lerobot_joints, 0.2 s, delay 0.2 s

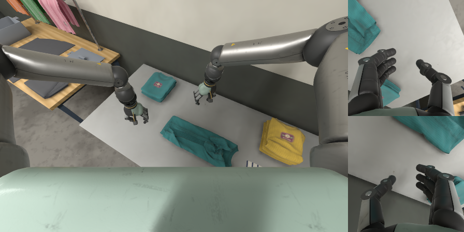R joints 99 25 -126 86 -55 7 56, 590 -176 969, 6 1 -100, -11 99 1, 45, tips 0 -32 145, 23 31 147, 0 30 147, -23 30 147. L joints 96 37 -124 110 -59 -5 82, 463 202 950, 0 0 -100, -21 98 0, 45, tips 0 32 145, 23 -30 147, 0 -30 147, -23 -31 147. Torso joints 877. Base. Head 0 60. Camera 123 1 1586, 49 0 -87, 0 -100 0
{"right_j1.pos": 98.6, "right_j2.pos": 24.8, "right_j3.pos": -126.3, "right_j4.pos": 86.2, "right_j5.pos": -55.3, "right_j6.pos": 6.9, "right_j7.pos": 55.7, "right_grip.pos": 36, "right_thumb_x.pos": 0.0, "right_thumb_y.pos": -32.2, "right_thumb_z.pos": 145.2, "right_index_x.pos": 23.0, "right_index_y.pos": 30.6, "right_index_z.pos": 146.8, "right_middle_x.pos": 0.0, "right_middle_y.pos": 30.5, "right_middle_z.pos": 146.7, "right_ring_x.pos": -23.0, "right_ring_y.pos": 30.5, "right_ring_z.pos": 146.9, "left_j1.pos": 96.5, "left_j2.pos": 37.1, "left_j3.pos": -124.4, "left_j4.pos": 109.8, "left_j5.pos": -59.4, "left_j6.pos": -5.3, "left_j7.pos": 81.9, "left_grip.pos": 35, "left_thumb_x.pos": 0.0, "left_thumb_y.pos": 32.2, "left_thumb_z.pos": 145.0, "left_index_x.pos": 23.0, "left_index_y.pos": -30.1, "left_index_z.pos": 147.0, "left_middle_x.pos": 0.0, "left_middle_y.pos": -30.2, "left_middle_z.pos": 147.0, "left_ring_x.pos": -23.0, "left_ring_y.pos": -30.5, "left_ring_z.pos": 146.8, "t1.pos": 876.8, "forward.pos": 0.0, "left.pos": 0.0, "turn_left.pos": 0.0, "pan.pos": 0.0, "tilt.pos": 60.2}

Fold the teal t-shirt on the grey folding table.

{"right_j1.pos": 98.9, "right_j2.pos": 21.7, "right_j3.pos": -128.0, "right_j4.pos": 84.7, "right_j5.pos": -54.0, "right_j6.pos": 9.6, "right_j7.pos": 43.1, "right_grip.pos": 37, "right_thumb_x.pos": 0.0, "right_thumb_y.pos": -32.8, "right_thumb_z.pos": 145.3, "right_index_x.pos": 23.0, "right_index_y.pos": 30.9, "right_index_z.pos": 146.8, "right_middle_x.pos": 0.0, "right_middle_y.pos": 31.5, "right_middle_z.pos": 146.7, "right_ring_x.pos": -23.0, "right_ring_y.pos": 31.5, "right_ring_z.pos": 146.9, "left_j1.pos": 96.2, "left_j2.pos": 35.3, "left_j3.pos": -124.3, "left_j4.pos": 109.7, "left_j5.pos": -59.2, "left_j6.pos": -5.4, "left_j7.pos": 78.8, "left_grip.pos": 36, "left_thumb_x.pos": 0.0, "left_thumb_y.pos": 32.5, "left_thumb_z.pos": 145.0, "left_index_x.pos": 23.0, "left_index_y.pos": -30.4, "left_index_z.pos": 147.0, "left_middle_x.pos": 0.0, "left_middle_y.pos": -31.2, "left_middle_z.pos": 147.0, "left_ring_x.pos": -23.0, "left_ring_y.pos": -30.0, "left_ring_z.pos": 146.8, "t1.pos": 876.8, "forward.pos": 0.0, "left.pos": 0.0, "turn_left.pos": 0.0, "pan.pos": 0.1, "tilt.pos": 60.0}
